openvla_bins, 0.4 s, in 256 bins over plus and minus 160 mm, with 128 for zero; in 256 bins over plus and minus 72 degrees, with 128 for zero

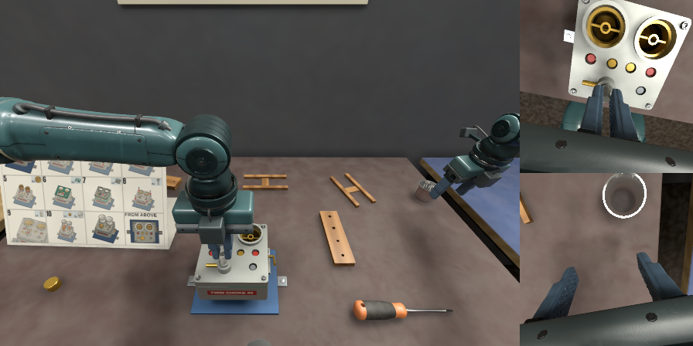R 499 50 620, -4 65 76, 98 -11 15, 72. L -65 134 407, 0 80 60, 100 1 -1, 10. Base. Head 0 37. Camera 519, 0 -80 -60

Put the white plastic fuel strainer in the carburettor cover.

128 128 128 128 128 128 167 128 134 132 128 128 128 18 128 128 128 128 128
